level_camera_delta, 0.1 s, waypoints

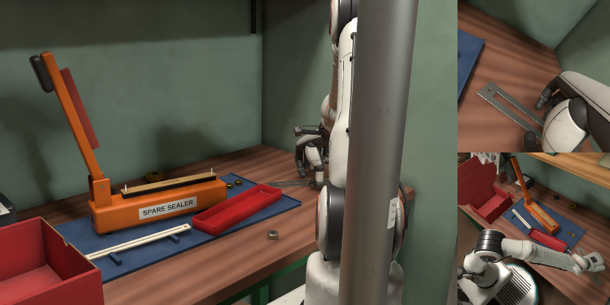R 234 507 1287, 0 100 2, -24 -2 97, 30, tips 23 30 155, 24 101 157, 9 62 103, -14 58 90, -31 56 80. Camera 507, 0 30 95, 100 1 0

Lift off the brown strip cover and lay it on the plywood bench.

R500495500500500500498t501503500i500500500m500500502r500500503l501500502
